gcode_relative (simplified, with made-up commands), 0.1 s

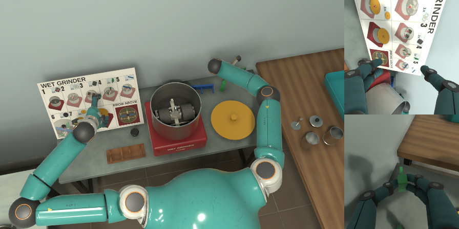R 697 -378 80, 22 -70 -67, -94 -35 6, 12, tips 0 -13 144, 12 15 146, -12 15 146. L 508 310 269, 73 -20 -65, 66 1 75, 81, tips 0 50 145, 12 -49 147, -12 -49 147. Base. Camera -155 161 1402, 45 -10 -89, -19 -98 1

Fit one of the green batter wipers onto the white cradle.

T1 G91 G1 X-5.0 Y12.0 Z16.9 A0.0 B0.0 C1.8 S0.0
T2 G91 G1 X0.0 Y0.0 Z0.0 A0.0 B0.0 C0.0 S81.6
